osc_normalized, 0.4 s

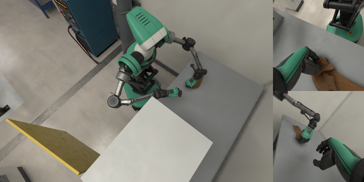R 472 -93 945, 25 34 -91, 54 73 42, 31, tips 15 24 124, 21 70 125, 4 70 125, -13 70 122, -28 72 109. L 514 139 820, 14 35 -93, 35 86 37, 2, tips 13 -45 121, 18 -61 126, 4 -62 126, -13 -56 123, -27 -56 109. Base. Camera 539 -602 1993, -30 28 -91, 76 65 -5

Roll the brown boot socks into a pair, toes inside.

[0.000, 0.000, 0.000, 0.000, 0.000, 0.000, 0.36, 0.000, 0.000, 0.000, 0.000, 0.000, 0.000, 0.000, 0.000, 0.000, 0.000, 0.000, 0.000, 0.000, 0.000, 0.000, 0.002, 0.023, 0.063, -0.270, 0.068, 0.138, 1.00, 0.000, 0.000, 0.000, 0.000, 0.000, 0.000, 0.000, 0.000, 0.000, -0.002, 0.006, -0.002, 0.000, 0.000, 0.000, 0.000, 0.000, 0.000]
